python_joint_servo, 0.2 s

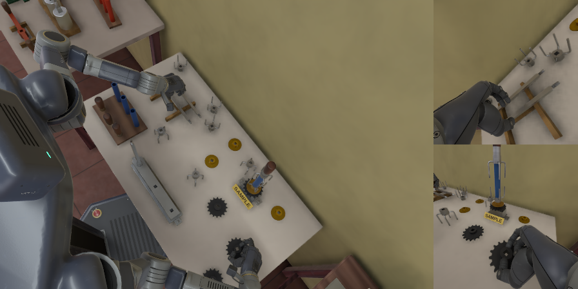R joints 6 21 33 71 36 -96 -50, 459 -228 800, -24 48 -84, 89 45 0, 13, tips 17 28 106, 17 66 108, 6 45 63, -10 41 57, -22 41 52. L joints 89 67 -120 99 20 -49 58, 425 424 818, -5 17 -98, -95 -30 0, 30, tips 15 -24 125, 24 -70 125, 6 -69 125, -10 -40 66, -22 -39 59. Torso joints 620. Base. Camera 255 -244 1946, 22 33 -92, 94 -33 10
right.servo_j([0.096, 0.370, 0.579, 1.233, 0.628, -1.671, -0.876])
right.gripper.move(0.013)
right.move_thumb(0.017, 0.028, 0.106)
right.move_index(0.017, 0.066, 0.108)
right.move_middle(0.006, 0.045, 0.063)
right.move_ring(-0.010, 0.041, 0.057)
right.move_little(-0.022, 0.041, 0.052)
left.servo_j([1.554, 1.177, -2.089, 1.725, 0.351, -0.852, 1.021])
left.gripper.move(0.030)
left.move_thumb(0.015, -0.024, 0.125)
left.move_index(0.024, -0.070, 0.125)
left.move_middle(0.006, -0.069, 0.125)
left.move_ring(-0.010, -0.040, 0.066)
left.move_little(-0.022, -0.039, 0.059)
torso.move(0.620)
base.move(0.000, 0.000, 0.000)

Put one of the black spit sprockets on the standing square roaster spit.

right.servo_j([0.008, 0.304, 0.564, 1.394, 0.680, -1.715, -0.768])
right.gripper.move(0.000)
right.move_thumb(0.018, 0.036, 0.103)
right.move_index(0.019, 0.058, 0.104)
right.move_little(-0.021, 0.041, 0.052)
left.move_middle(0.006, -0.070, 0.125)
left.move_ring(-0.010, -0.041, 0.065)
left.move_little(-0.021, -0.039, 0.059)
